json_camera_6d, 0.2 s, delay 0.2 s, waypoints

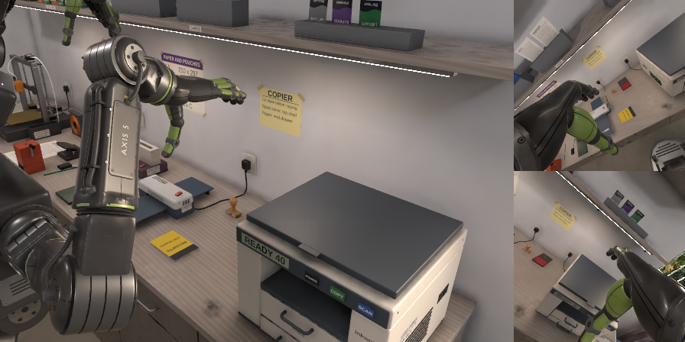R -99 -73 743, 19 72 67, 58 -63 51, 96, tips 15 -36 106, 21 130 107, 4 131 109, -13 131 104, -31 124 85. L -358 -293 909, 0 90 44, -70 31 -65, 96, tips 15 12 123, 21 -106 124, 4 -106 125, -13 -107 122, -28 -104 102. Camera 1665, 0 -90 -44
{"right": {"position": [-0.099, -0.073, 0.743], "rotation": [-0.791, -0.293, 0.538, 0.581, -0.635, 0.509], "gripper": 0.096, "thumb": [0.015, -0.036, 0.106], "index": [0.021, 0.130, 0.107], "middle": [0.004, 0.131, 0.109], "ring": [-0.013, 0.131, 0.104], "little": [-0.031, 0.124, 0.085]}, "left": {"position": [-0.358, -0.293, 0.909], "rotation": [0.719, 0.307, -0.624, -0.695, 0.312, -0.648], "gripper": 0.096, "thumb": [0.015, 0.012, 0.123], "index": [0.021, -0.106, 0.124], "middle": [0.004, -0.106, 0.125], "ring": [-0.013, -0.107, 0.122], "little": [-0.028, -0.104, 0.102]}}

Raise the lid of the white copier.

{"right": {"position": [-0.029, -0.010, 0.774], "rotation": [-0.824, -0.270, 0.498, 0.488, -0.784, 0.384], "gripper": 0.096, "thumb": [0.015, -0.036, 0.106], "index": [0.021, 0.129, 0.107], "middle": [0.004, 0.131, 0.108], "ring": [-0.013, 0.131, 0.104], "little": [-0.031, 0.125, 0.084]}, "left": {"position": [-0.357, -0.293, 0.909], "rotation": [0.719, 0.307, -0.624, -0.695, 0.312, -0.648], "gripper": 0.096, "thumb": [0.015, 0.012, 0.123], "index": [0.021, -0.106, 0.124], "middle": [0.004, -0.106, 0.125], "ring": [-0.013, -0.107, 0.122], "little": [-0.028, -0.104, 0.102]}}
